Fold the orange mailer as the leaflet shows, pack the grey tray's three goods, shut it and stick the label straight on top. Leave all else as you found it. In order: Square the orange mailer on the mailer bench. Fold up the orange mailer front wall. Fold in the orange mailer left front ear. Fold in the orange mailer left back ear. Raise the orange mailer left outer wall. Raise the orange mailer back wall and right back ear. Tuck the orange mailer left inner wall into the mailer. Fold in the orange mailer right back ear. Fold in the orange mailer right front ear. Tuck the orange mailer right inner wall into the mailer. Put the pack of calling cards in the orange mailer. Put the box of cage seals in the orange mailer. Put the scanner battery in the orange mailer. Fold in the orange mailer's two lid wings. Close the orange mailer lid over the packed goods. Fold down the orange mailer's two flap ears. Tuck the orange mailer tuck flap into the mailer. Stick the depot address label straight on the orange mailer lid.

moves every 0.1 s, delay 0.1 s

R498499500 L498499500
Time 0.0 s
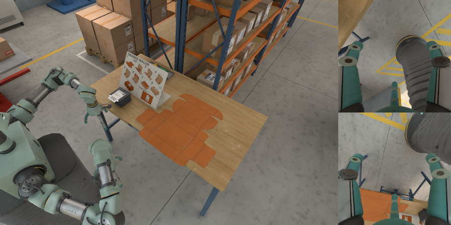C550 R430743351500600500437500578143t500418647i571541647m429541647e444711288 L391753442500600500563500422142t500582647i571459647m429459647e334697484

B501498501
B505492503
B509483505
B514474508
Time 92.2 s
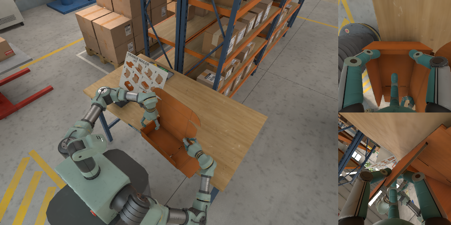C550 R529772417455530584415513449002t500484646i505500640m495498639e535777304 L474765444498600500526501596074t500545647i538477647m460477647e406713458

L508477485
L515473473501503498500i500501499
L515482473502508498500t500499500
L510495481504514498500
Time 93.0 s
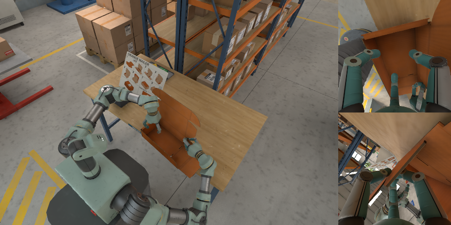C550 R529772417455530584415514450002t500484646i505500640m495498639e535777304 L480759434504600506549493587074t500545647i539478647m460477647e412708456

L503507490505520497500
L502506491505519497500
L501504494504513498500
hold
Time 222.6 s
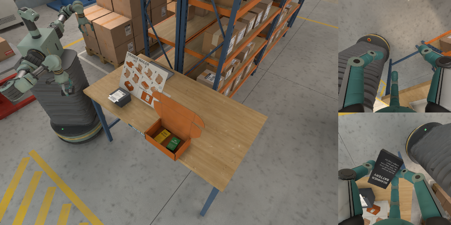C550 R320748507500600500475500597032t500446647i507505645m493505645e277701453 L304745703500600500565500576077t500566646i532482646m468481646e253715741

B473462504
B476466503
B479469503
B481473503
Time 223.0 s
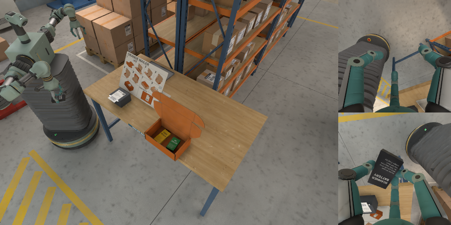C550 R309748491500600500474499596032t500446647i507505645m493505645e267701437 L291745687500600500564500577077t500566646i532482646m468481646e239715725

B484477502
B487482501
B490486502
B493490502
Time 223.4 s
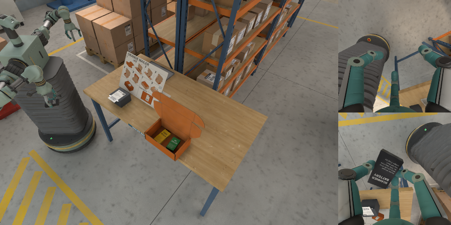C550 R303748481500600500473499596032t500446647i507505645m493505645e261701427 L284745677500600500564500577077t500566646i532482646m468481646e231715714

B496494501
hold
B501497501
B502494502
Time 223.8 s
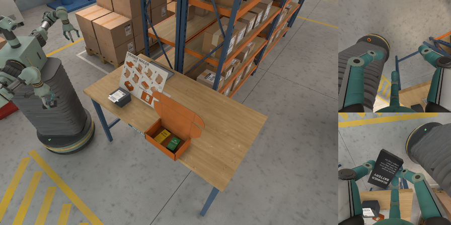C550 R301748478500600500473499596032t500446647i507505645m493505645e259701424 L281745675500600500563500577077t500566646i532482646m468481646e229715712

B503489504
B504485506
B505481508
B506477509
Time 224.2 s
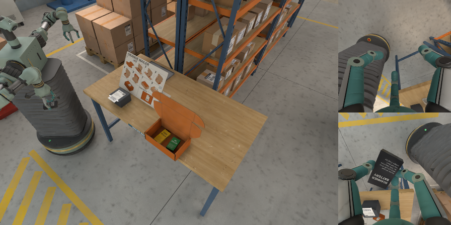C550 R304747476500600500472500596032t500446647i507505645m493505645e262701420 L281745672500600500562500578077t500566646i532482646m468481646e228715707

B506474510
B507471512
B508467513
B510463514
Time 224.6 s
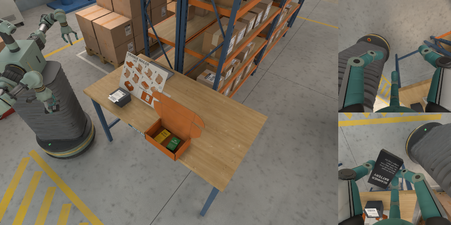C550 R309747467500600500469500595032t500446647i507505645m493505645e269701411 L281745662500600500560500580077t500566646i532482646m468481646e227715697

B510460516
B511457517
B512453518
B513450519
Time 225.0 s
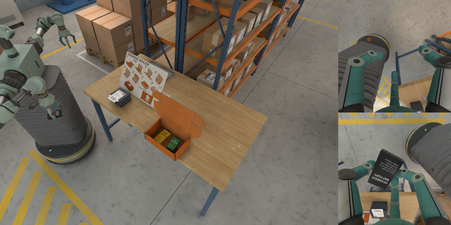C550 R319747454500600500464500593032t500446647i507505645m493505645e281701396 L281745648500600500556500583077t500566646i532482646m468481646e225715680

Ri498492497m503492497 B514448521
B514445522
B515443523
B516440524
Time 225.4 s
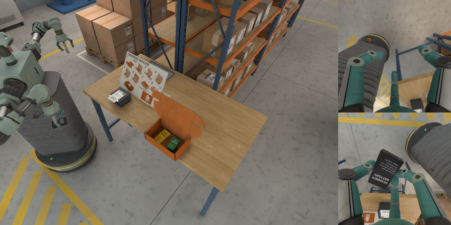C550 R332747438500600500459500591032t500446647i508504645m493505645e298701377 L282745629500600500551500586077t500566646i532482646m468481646e225715657

B516438525
B517436525
B518434526
B518432527
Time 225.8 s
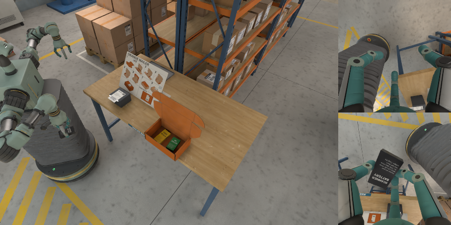C550 R349747419500600500452500588032t500446647i508504645m493505645e319701357 L285745606500600500545500590077t500566646i532482646m468481646e226715630

B518431528
B519430528
B519428528
B519427529
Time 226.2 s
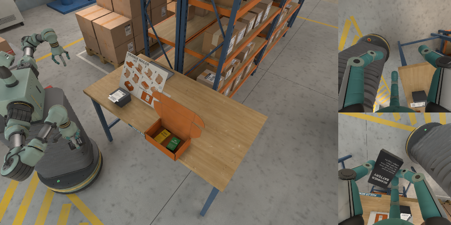C550 R369747400500600500445500583032t500446647i508504645m493505645e345701336 L291745581500600500537500593077t500566646i532482646m468481646e229715600

B520427529
B520426529
B520426529
B520426530
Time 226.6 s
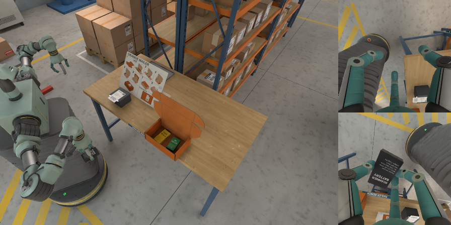C550 R393747382500600500438500578032t500446647i508504645m493505645e374701315 L299745555500600500529500596077t500566646i532482646m468481646e236715569

B520426530
B520426530
B519426529
B519427529
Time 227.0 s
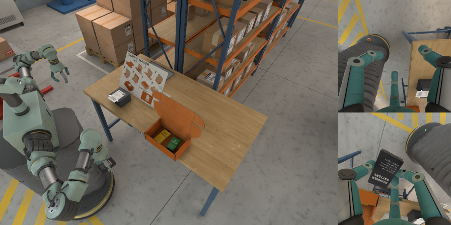C550 R418748365500600500431500573032t500446647i508504645m493505645e406701298 L309745530500600500520500598077t500566646i532482646m468481646e245715538

B519428528
B519430528
B519431527
B518432527
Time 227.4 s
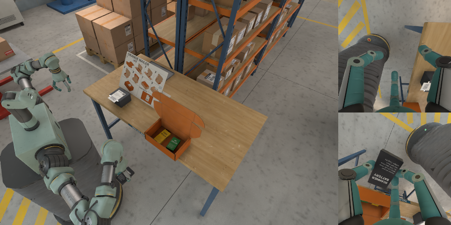C550 R444748351500600500425500566032t500446647i508504645m493505645e437701283 L321745506500600500512500599077t500566646i532482646m468481646e257715509

B517433527
B517435526
B517438525
B516440524
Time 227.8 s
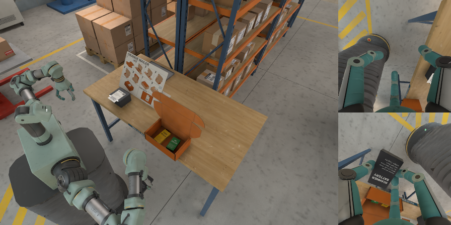C550 R469748341500600500420500560032t500446647i508504645m493505645e468701272 L334745485500600500504500600077t500566646i532482646m468481646e270715482

B515442523
B514444522
B514447521
B513450520
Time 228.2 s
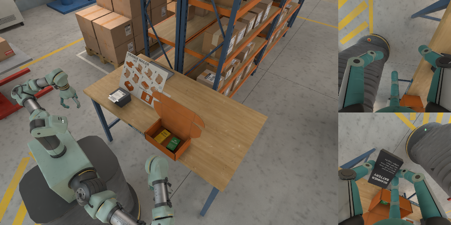C550 R491748333499600500416500554032t500446647i508504645m493505645e495701265 L347745468500600500497500600077t500566646i532482646m468481646e283715461

B512453518
B511456517
B511460516
B510463515
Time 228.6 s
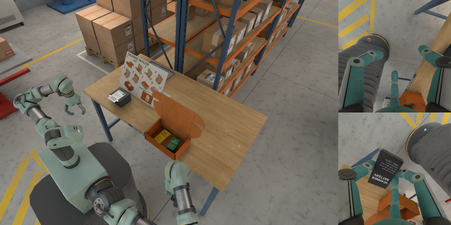C550 R510748328499600500413500550032t500446647i508504645m493505645e517701260 L358745454500600500491500600077t500566646i532482646m468481646e295715444

B508466514
B507469512
B507473510
B506477509
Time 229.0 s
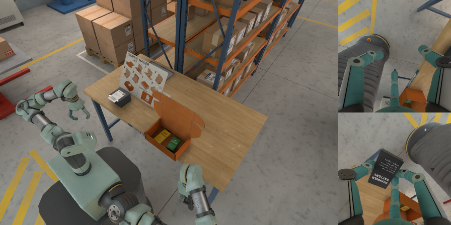C550 R524748325499600500411500546032t500446647i508504645m493505645e534701257 L367745445500600500487500599077t500566646i532482646m468481646e303715431

B505481508
B504484506
B503488505
B502492503
